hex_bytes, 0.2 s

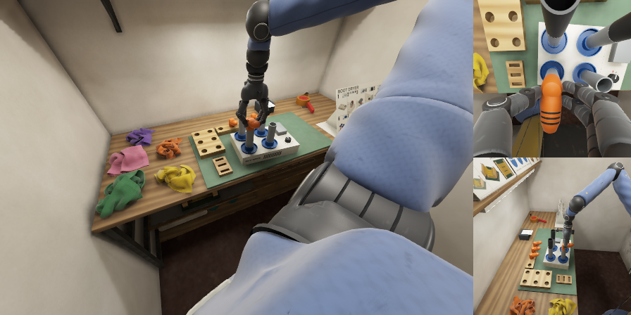R 69 386 627, -1 100 1, 95 0 32, 33, tips 0 -29 176, 15 27 178, -15 26 178. Base. Head -46 44. Camera 629, 0 70 72, 100 0 0

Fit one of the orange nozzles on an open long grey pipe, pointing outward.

8038027F0800800800C0B8007E280480082E80380082E803800800800800800
